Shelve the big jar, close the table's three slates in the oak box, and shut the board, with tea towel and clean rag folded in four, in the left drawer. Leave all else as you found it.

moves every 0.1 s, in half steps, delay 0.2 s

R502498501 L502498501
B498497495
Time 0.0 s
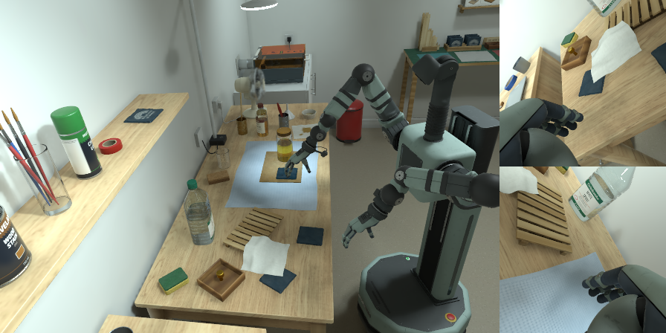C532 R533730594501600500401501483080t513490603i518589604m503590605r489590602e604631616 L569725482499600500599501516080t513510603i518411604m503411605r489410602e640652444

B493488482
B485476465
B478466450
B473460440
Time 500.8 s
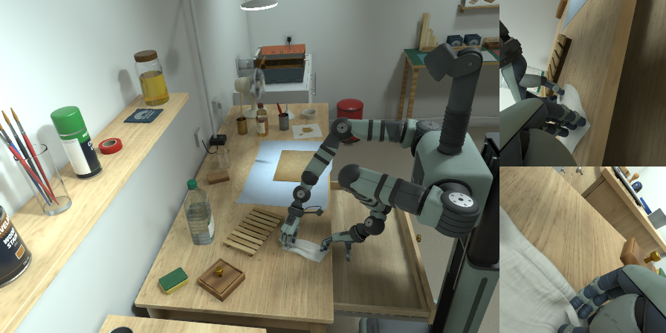C532 R516762518497600496438495422019t513523604i518555605m503556605r489556602e574665568 L556762503471594481582514444080t513510603i517419606m503410605r489410603e565667491

R499504493t500490500i500505500m500505500r500505500
R499504493t500493500i500502500m500502500r500502500 Li500505501
R498506495501500498500t500490500i500506500m500506500r500505500
R498506495t500493501r500502500
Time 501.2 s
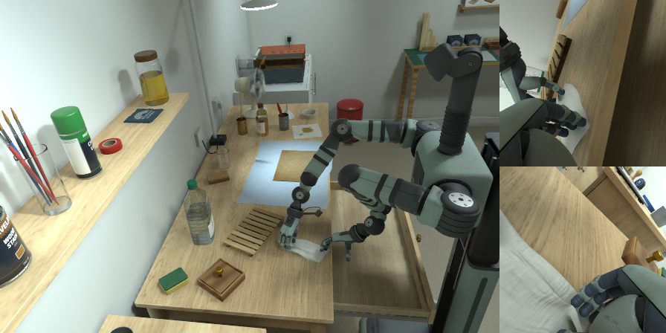C532 R515762517498600498438497422028t513517604i518558605m503558605r489559602e573665566 L556762503471594481582514445080t513510603i517419606m503410605r489410603e565667491

R499504493t499490501i500509500m500509501r500505500
R499504493501500498500t499494500r500502500 Li501504501
R499506493t500492500i500509500m500506501r500505500
R501506494500498500500t500491499m500506500r500506500
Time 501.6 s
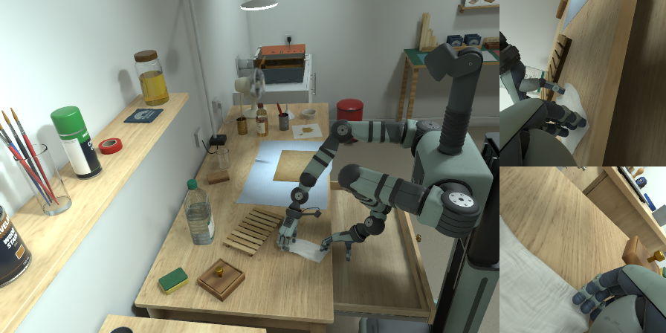C532 R514762516499600499437499422041t513511605i518564605m503565605r489563602e573666564 L556762503471594481582514444080t513510603i517420606m503410605r489410603e565667491

R500504496t500492499m500507500
R502504496i500503500m500508500 Li501503500
Rt500496500i500501500m500503501
R502504496500500500500t500508501i500496500m500498501r500497500 Li501502500
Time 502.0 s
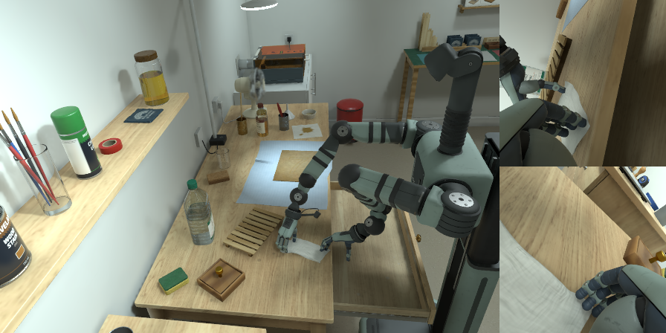C532 R513762516500600500438500422053t513504604i518571605m503568604r489569602e573666563 L556762503471594481582514445080t513510603i517420606m503410605r489410603e565667491

Rt501519500i500490500m500494500r500493500
Rt502529497i499485499m500492499
Rt501525496i499486498m500492499r500495500
Rt500514497i500490498m500493499r500494500 Li500503501
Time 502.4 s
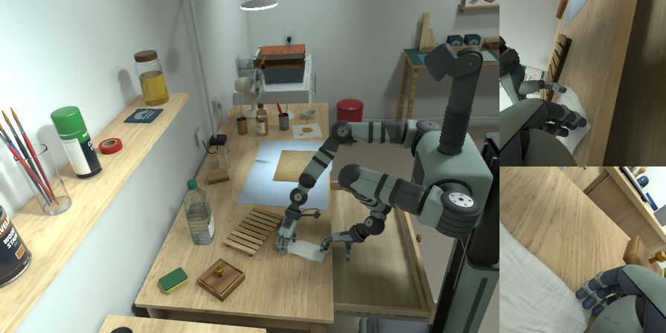C532 R513762516499600500438499422041t513512604i518566605m503565604r489566602e572666563 L556762503471594481582514445080t513510603i518420606m503410605r489410603e565667491

Rt499503499i500494499m500494500r500492500 Li500504501
Rt499496501i500497500m500496501r500491500
Rt499494502i500499501r500493500
Rt500494502m500499501r500495500
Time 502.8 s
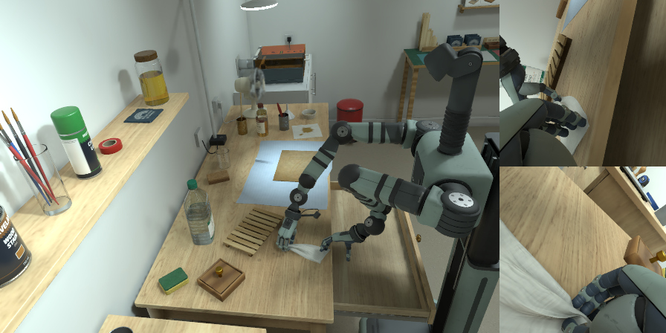C532 R513762516500600500438500422014t514529602i517555604m504556603r489558602e572666563 L556762503471594481582514445080t513510603i517420606m503410605r489410603e565667491

Rm500499501r500497500
Rt500497501m500499501r500497500
Rm500499501 Li501503501
hold
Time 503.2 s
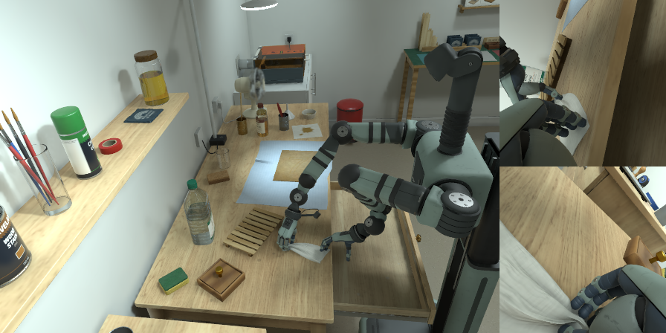C532 R513762515499600500438500422019t513523604i517555605m504554604r489550602e572666563 L556762503471594481582514444080t513510603i517420606m503410605r489410603e565667491

Rr500499500
Li501502500
Rt500499501r500499500
Ri500500501 Li501501500
Rm500499501 Li501501500
Rr500499500
Ri500499500m500498500r500498500
Rt499500500
Rt500501500i500498500r500498500 Li500502501
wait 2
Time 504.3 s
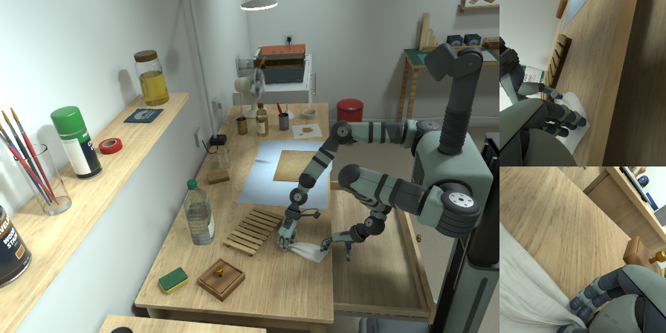C532 R513762515499600500438500422017t513523605i517554605m504551605r489547602e572666563 L556762503471594481582514445080t513510603i518419606m503410605r489410603e565667491

Rm500499501
Rr500499500 Li501501500
Rm500499500 Li501500500
Rt500501500i500499500m500499500 Li501499499
hold
Li501499499
Rr500499500
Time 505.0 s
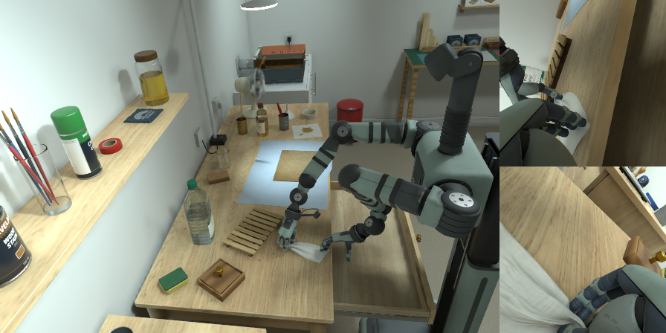C532 R513762515499600500438500422015t513523605i517552605m504550605r489546602e572666563 L556762503471594481582514444080t513510603i517419606m503410605r489410603e565667491

Rt500501500i500499500 Li501500501
Li501502501
hold
Rt500502500m500499501
hold
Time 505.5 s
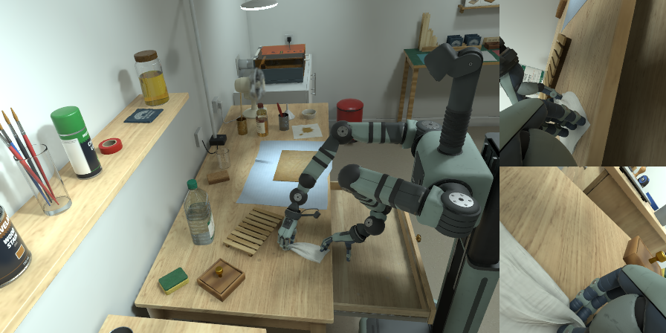C532 R513762516499600500438500422014t513524605i517552605m504550605r489545602e572666563 L556762503471594481582514445080t513510603i518418606m503410605r489410603e565667491

Ri500499500m500499500r500499500 Li500503501
Ri500498500m500499500
hold
Rt500502499r500499500
Rm500499500
hold
Li501502500
R501498498
Li501501500
R501500498
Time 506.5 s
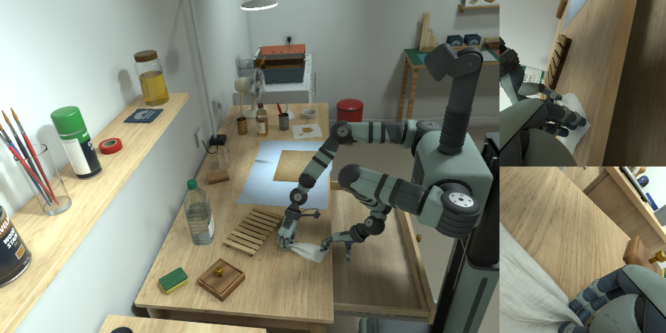C532 R513762516500600500438500422010t513526604i517550606m504547605r489543602e572666563 L556762503471594481582514444080t513510603i517418606m503410605r489410603e565667491

Li501502501
hold
Rt499499501i500501500m500502501r500502500
Rt499491501i501510501m499512502r499513502 Li500502500
Rt499482501i501520501m500521501r500522501
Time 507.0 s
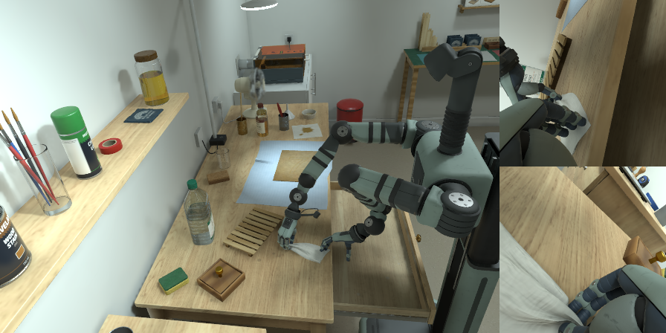C532 R513762516500600500438500422010t513526604i517550605m504547605r489544602e572666563 L556762503471594481582514445080t513510603i518418606m503410605r489410603e565667491

Rt500480500i500523500m500524500r500524500 Li500501500
Ri500520498m500520499r501517499
Ri499514497m500517498r501511499
Rm500513498r500508499
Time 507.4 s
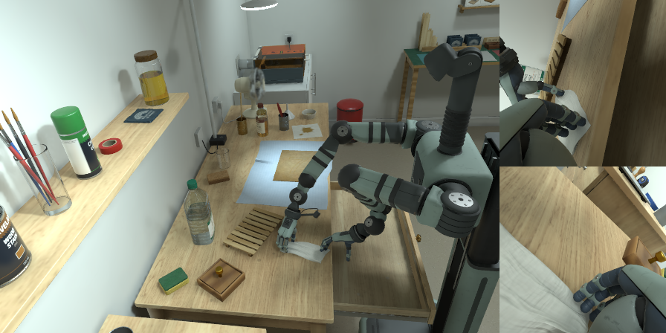C532 R513762516500600500438499422050t512507605i518572606m503569605r489568603e572666563 L556762503471594481582514444080t513510603i517418606m503410605r489410603e565667491

Ri500501500r500505499
Rt500499500i500497501m500502500 Li501502500
Rm500495502
Ri500497501m500494502
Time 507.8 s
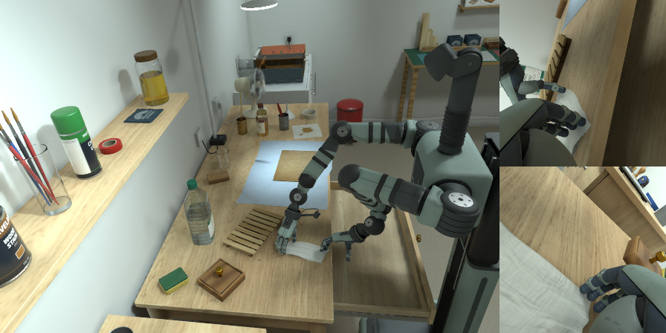C532 R513762516500600500438500422063t513504605i517578604m503581604r489575602e572666563 L556762503471594481582514445080t513510603i517418606m503410605r489410603e565667491

Rt500503500i500496501m500499501r500498500
Rt500508500i500494500m500499500r500496500 Li501503501
Rt501512500i500493500m500499500
Rt500498500i500502500m500497500r500502500 Li500504501
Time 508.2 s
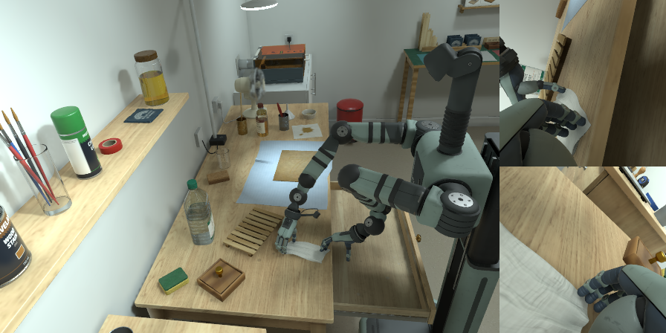C532 R513762515500600500438499422056t513506605i517573606m503577605r489574602e572666563 L556763503471594481582514445080t513510603i518418606m503410605r489410603e565667491

Rm500497500r500503500 Li500505501
Rm500497500
hold
hold
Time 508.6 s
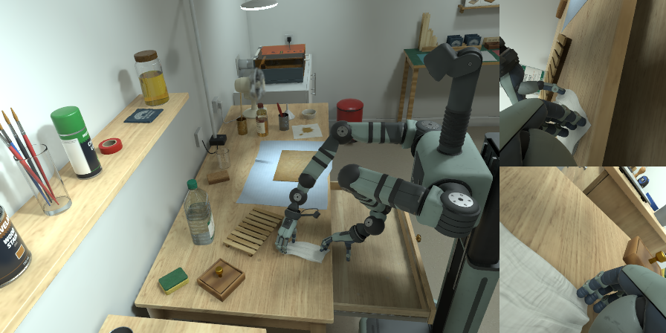C532 R513762516500600500438499422056t513506605i517574606m503575605r489575602e572666563 L556762503471594481582514445080t513510603i517419606m503410605r489410603e565667491

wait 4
Li501505501
hold
hold
Rm499500500
Li501504501
hold
Rm500501500
hold
Rm501501500 Li500503500
hold
Li500502500
Li500503501
Li501504501
hold
Li501503500
Rm500500501
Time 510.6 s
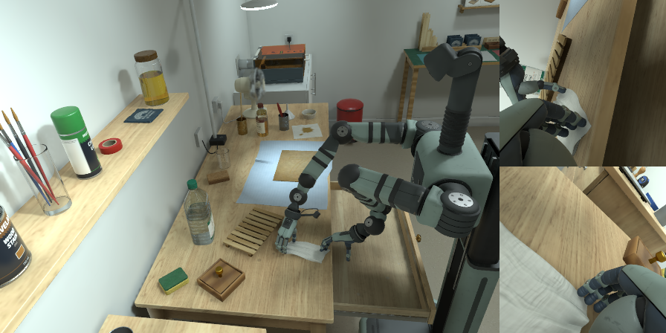C532 R513762515499600500438499422057t512504605i517575606m504574606r489575602e572666563 L556762503471594481582514445080t513510603i517419606m503410605r489410603e565667491

hold
hold
Rm500501500
hold
Li501504501
hold
Li501505501
hold
Li500505501
hold
Li500505501
Li500506501
hold
Li501505501
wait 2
Li501504501
hold
Li501503500
Rm499500499
Li501502500
Li501503501
Li501504501
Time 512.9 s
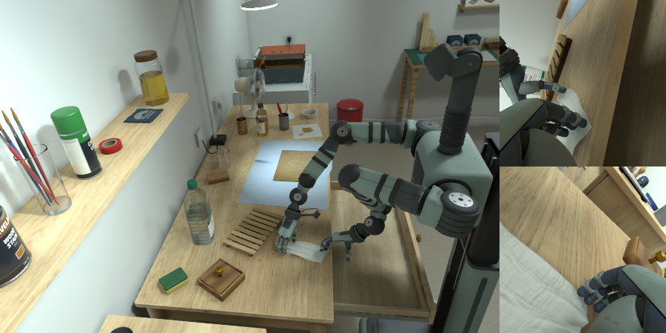C532 R513762515500600500438499422058t512504605i517575606m503575605r489575602e572666563 L555762503471594481582514445080t513510603i517420606m503410605r489410603e565667491

Rm501500501 Li501503501
Li501502500
hold
Li501501500
Li501502501
Li501503501
Li501502500
Li501501500
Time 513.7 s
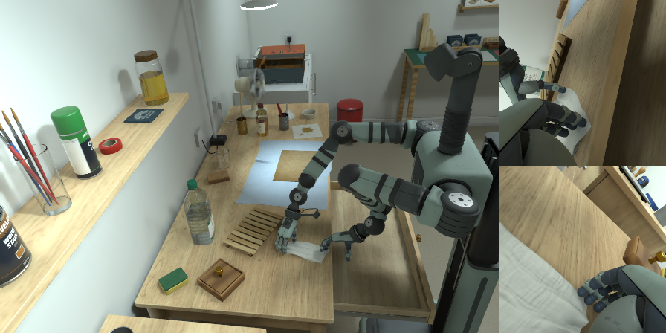C532 R513762515499600500438499422058t512504605i517575606m504575605r489575602e572666563 L556762503471594481582514445080t513510603i517420606m503410605r489410603e565667491

hold
R503496499 L504500497
R503488499 L504494497
R504474500 L503486499i501501500
R507460503500502500500 L501480498i500499500
R509454513497504501500 L501476498t500499501i500494499m500502500r500501500
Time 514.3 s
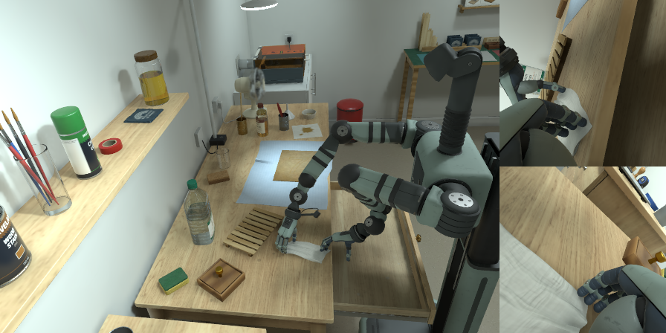C532 R513760516500600500438500422058t512504605i517575606m504575605r489575602e573663564 L556762503471594481582514445080t513510603i518420606m503410605r489410603e565666491

R513456524496506503500 L498476499501500498500t500500501i499492499m500501500
R517460530496508503500 L493480501502500496500t500498501m500503500r500502500
R518462533496508503500 L487484500503500495500
R518462533496508503500 L485486499503500493500i500501500m500503500r500502500
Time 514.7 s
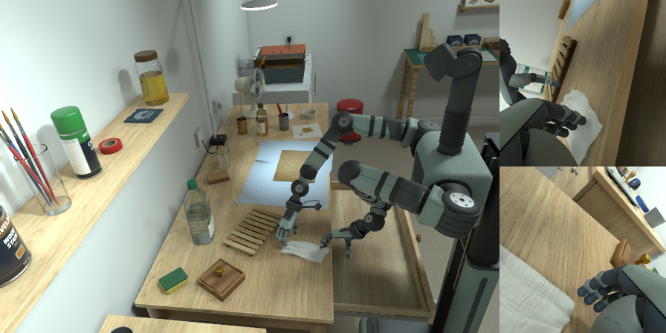C532 R515751519498600498435497424058t512504605i517575606m504575605r489575602e576655570 L555757503472594481582513445080t512510603i518414605m503411605r489411603e563661488

R518460533496508505500 L484486501506500492500t500497501m501500500r500502500
R518462533496508505500 L484486501506500492500t500488502i500505501m500503500r500503500
R518466535496508503500 L484486501505498494500t500498500i500498499r500501500
R519474538497508501500 L484486501505498494500t500498500i500499499m500505500r500504500
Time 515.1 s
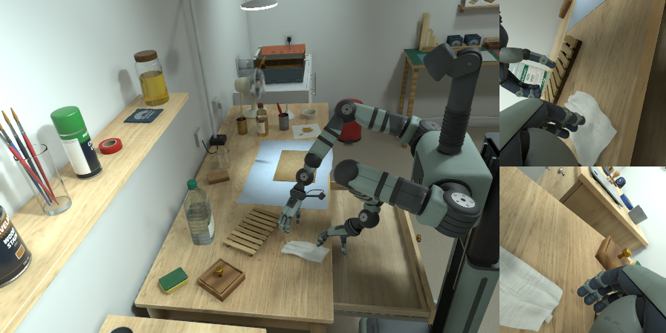C532 R519743527495600495431493428058t512504605i517575606m504575605r489575602e581648578 L551754504477596484583510445079t513507604i517417606m504413605r489414603e558655478

R521484543500510500500 L484486501506500492500i500497498m500503500
R522492546500512500500e525494536 L482488500504500491500t500499500i500497499m500504500
R522494546500512500500e527498537 L481490502505500494500r500502500
R522494546500512500500 L481494502505500494500t500497500m500503500r500503500
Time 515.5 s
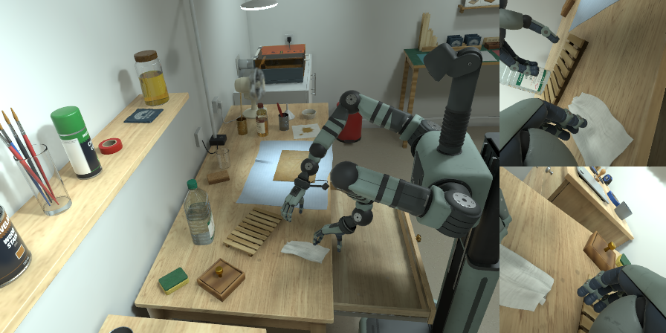C532 R523738536494600494426491434058t512504605i517575606m504575605r489575602e587644586 L547751504483598487584508446071t513503605i517421607m503418605r489418603e554651468

R524494547500512500500 L479498501506498492500t500495501
R522492546500512500500 L477500502505498494500t500484501i500502500m500504500r500503500
R522492546500512500500 L477500502505498494500t500500499i501494498m500502500r500501500
R522492546502512501500 L477500502505498494500t500501499i501497498m500503500r500504500
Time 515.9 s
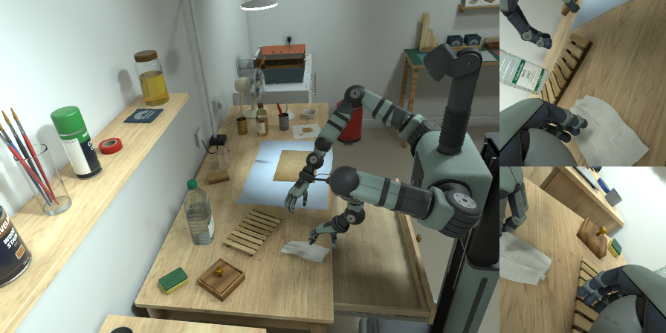C532 R527737546493600494420491441058t512504605i517575606m504575605r489575602e594642593 L542750505488599491585505447066t513499605i517421607m503421605r489420603e552650460

R522494546501510498500 L477500502505500494500t500504499i501499498m500502500e491508463
R522494546501510498500 L477502502505500494500t500499499i500503498m500503500r500504500
R522492546500512500500 L477502502506498492500
R522492546500512500500 L477500502505498494500t500497500i500504499m500504500r500503500
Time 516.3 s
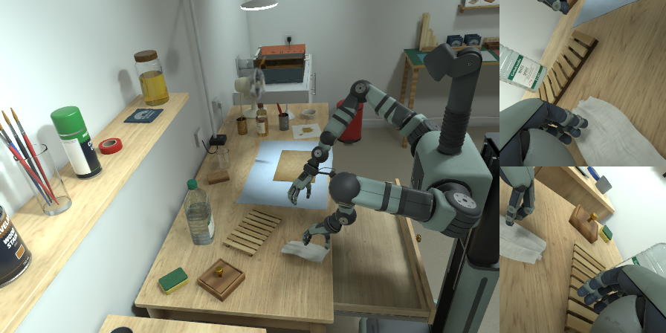C532 R532736557493600495415491448058t512504605i517575606m504575605r489575602e601641599 L537751506493600494585503448061t513497605i518422607m503424605r489424603e550651453

R524492547500512500500 L477500502505500494500t500492500i500501500m500504500
R520494541500510500500 L479500501505500494500t500499500m500501500r500500499
R516496532500508500500 L484500501504498495500t500499500i500503500m500501500r500502500
R510496520502506501500 L491500500
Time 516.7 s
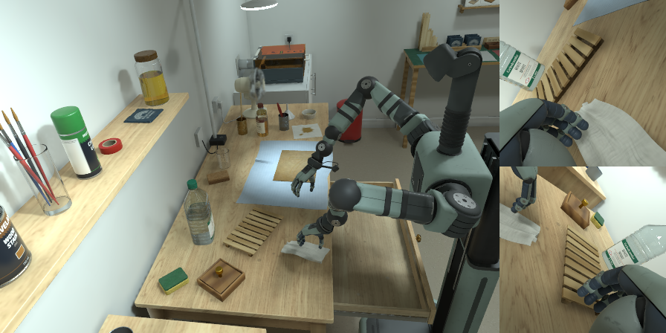C532 R537734567492600496411491456058t512504605i517575606m504575605r489575602e609640604 L532751507498600498586500448052t513492605i518426606m504428605r489427603e550651448

L496500498503500499500
hold
hold
hold
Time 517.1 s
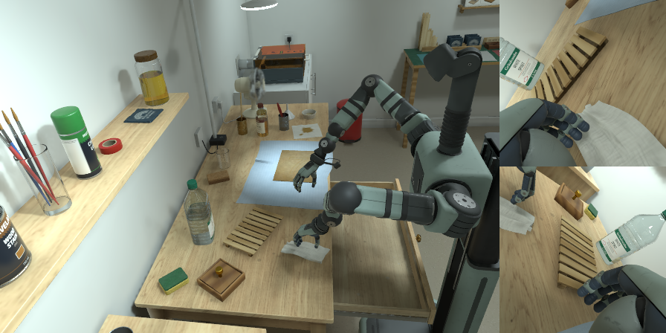C532 R538734571492600496409491459058t512504605i517575606m504575605r489575602e611640606 L530751508500600500586500449051t513492604i518429606m504428605r490428602e550652447

R503498499 L501504498500498500500
L498510499
L496516500500496500500
L494520499500494500500
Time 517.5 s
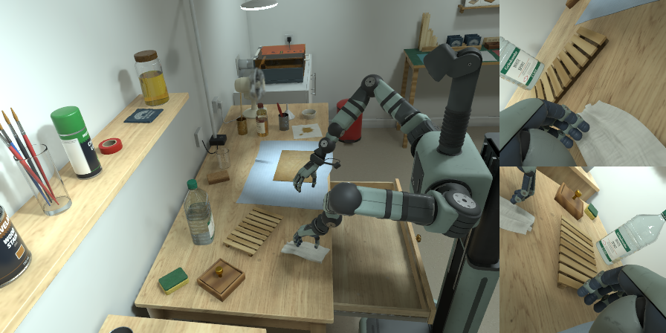C532 R538734571492600496409491459058t512504605i517575606m504575605r489575602e611640606 L530752508501600500586499450051t513492604i518429606m504428605r490429602e549653448

L492524498500494500500
L492524498499494502500
L495518497499494502500
L496512498
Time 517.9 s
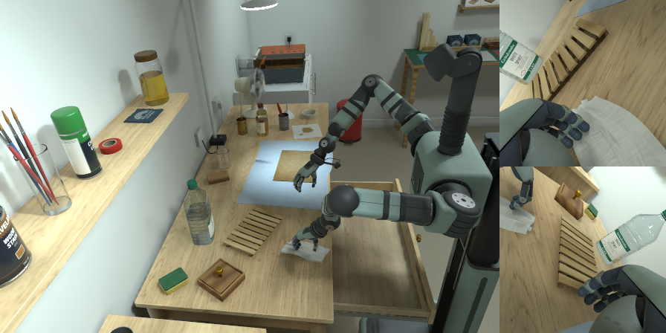C532 R538734571492600496409491459058t512504605i517575606m504575605r489575602e611640606 L528757508501600500588499453051t513492604i518429606m504428605r490429602e549657450

hold
L501502498
hold
hold
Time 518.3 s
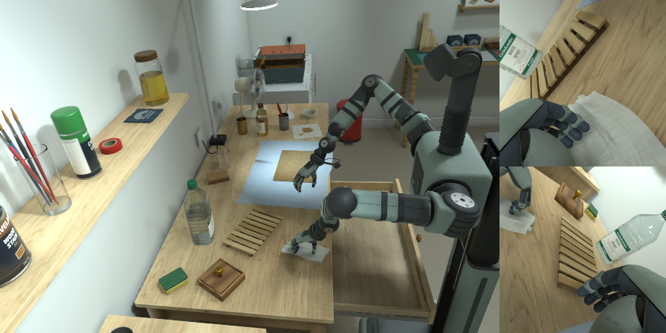C532 R538734571492600496409491459058t512504605i517575606m504575605r489575602e612640606 L527760508500600499589500455051t513492604i518429606m504428605r490429602e549658451

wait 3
L501502498502500501500
L501506498
L502508496
L503506499
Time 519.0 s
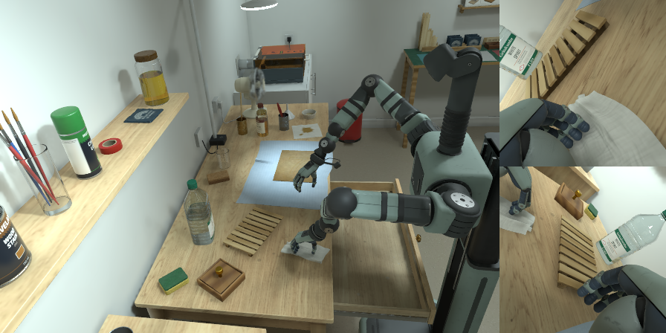C532 R538734571492600496409491459058t512504605i517575606m504575605r489575602e611640606 L527760508500600500589500455051t513492604i518429606m504428605r490429602e548659451

L504506497
L504508497
hold
L504506497i500499500
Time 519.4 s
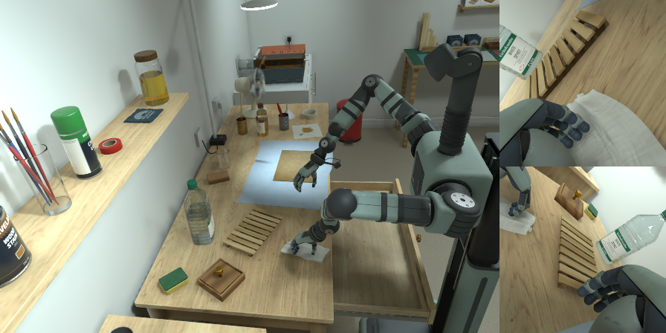C532 R538734571492600496409491459058t512504605i517575606m504575605r489575602e611640606 L527761508499600500589501455051t513493604i518429605m503429605r490429602e548660451

hold
Lt500499500i500501500r500503500
Lt500491500i500504500m500502500r500506500
Lt501484499i500509500m500504500
Lt501480497i500511499m500506499
Lt502477495i500514498m500509499r500504500
